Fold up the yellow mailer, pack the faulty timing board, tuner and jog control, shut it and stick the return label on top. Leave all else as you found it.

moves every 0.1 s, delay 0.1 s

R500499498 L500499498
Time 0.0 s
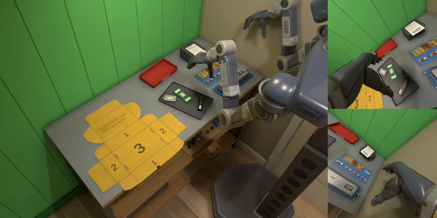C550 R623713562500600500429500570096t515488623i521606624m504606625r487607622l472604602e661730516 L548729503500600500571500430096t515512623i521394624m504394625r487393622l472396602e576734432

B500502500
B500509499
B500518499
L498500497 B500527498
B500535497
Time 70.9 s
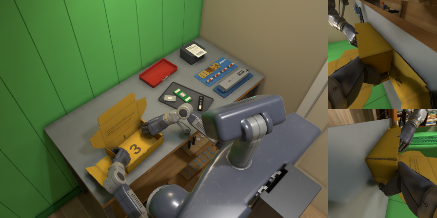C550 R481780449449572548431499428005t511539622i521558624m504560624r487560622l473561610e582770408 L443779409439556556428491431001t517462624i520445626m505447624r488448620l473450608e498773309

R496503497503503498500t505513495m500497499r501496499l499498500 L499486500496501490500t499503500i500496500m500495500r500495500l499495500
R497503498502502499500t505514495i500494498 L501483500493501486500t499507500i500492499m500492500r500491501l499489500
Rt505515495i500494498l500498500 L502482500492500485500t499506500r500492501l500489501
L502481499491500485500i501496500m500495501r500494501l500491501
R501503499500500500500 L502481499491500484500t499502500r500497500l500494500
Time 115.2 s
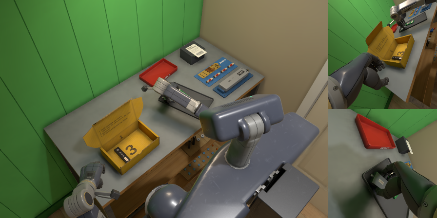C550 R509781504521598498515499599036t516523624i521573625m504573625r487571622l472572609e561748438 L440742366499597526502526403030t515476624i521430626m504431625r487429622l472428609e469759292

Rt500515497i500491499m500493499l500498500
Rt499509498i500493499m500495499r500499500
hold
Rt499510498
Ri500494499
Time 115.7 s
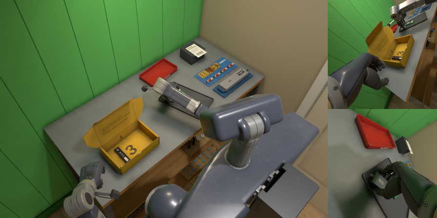C550 R509781504521598498515499599036t515522624i521573625m504573625r488570621l472570609e560748438 L440742366499597526502526403030t515476624i521430626m504431625r487429622l472428609e469759292

R501499500
R501494500
R501486499
R501473499
R501464500e497486511
R501474500
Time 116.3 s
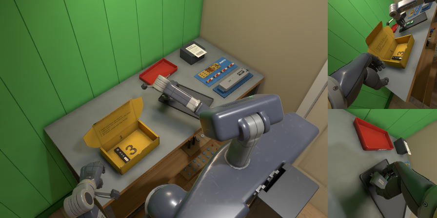C550 R509773504521598498515499599036t515522624i521573625m504573625r488570622l472570609e560745441 L440742366499597526502526403030t515476624i521430626m504431625r487429622l472428609e469759292

R501490499t500512498
Rt500511498
hold
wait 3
R500500499
hold
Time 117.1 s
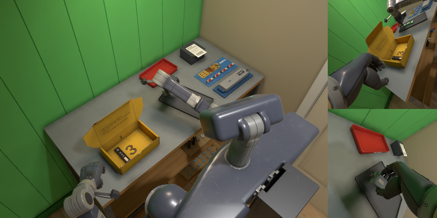C550 R509768504521598497515499599036t515522624i521573625m504573625r488570622l472570609e560744442 L440742366499597526502526403030t515476624i521430626m504431625r487429622l472428609e469759292

hold
hold
R500498493500490500500
R500496486500480500500
R500495483500476501500
R499495483500475501500
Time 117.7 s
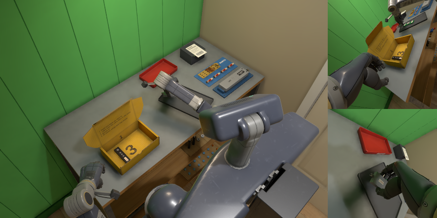C550 R508768501521598501500499600036t515522624i521573625m504573625r488570622l472570609e563747440 L440742366499597526502526403030t515476624i521430626m504431625r487429622l472428609e469759292

R499496484500475500500
R499496484500476500500
R499496484499476500500
R500495484499475500500e516506497
R500495484500475500500e516505497
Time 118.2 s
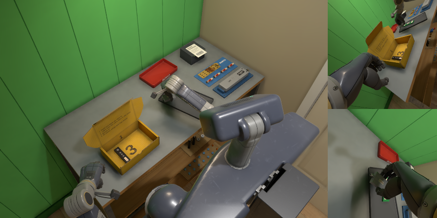C550 R507766492518598510455500589036t515522624i521573625m504573625r488570622l472570609e572754436 L440742366499597526502526403030t515476624i521430626m504431625r487429622l472428609e469759292

R500496484500476500500e514505496
R499496484500476500500
R499496484500476500500
R500495484500475500500
R500495484500475500500
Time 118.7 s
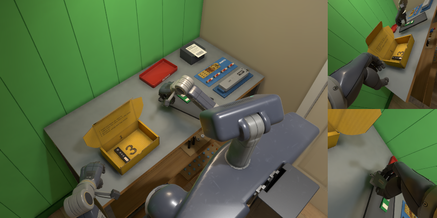C550 R506763483512598518417500556036t515522624i521573625m504573625r488570622l472570609e581756434 L440742366499597526502526403030t515476624i521430626m504431625r487429622l472428609e469759292

R500496484499476500500
R500496484499476500500
R500495485500476500500
R500495484500475500500t499512498m501496500
R500495484500475500500t499511498
